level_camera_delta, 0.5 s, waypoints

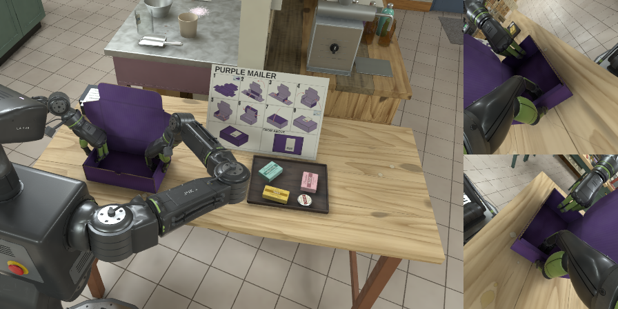R -191 1004 941, 13 99 -3, -97 14 19, 4, tips 15 40 122, 23 59 124, 6 59 122, -10 42 56, -22 41 51. L -426 1007 993, -8 100 2, -97 -9 21, 3, tips 16 -37 123, 24 -55 124, 7 -55 124, -10 -43 56, -22 -42 51. Base. Camera 1051, 3 70 71, 100 -5 0

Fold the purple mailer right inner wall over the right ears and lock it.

R498512500502500507496t500507498i500499500m500502501r499500499l500501499 L500505499500500501497t505463478i496513495m498514494r500500500l501501501 B500500500
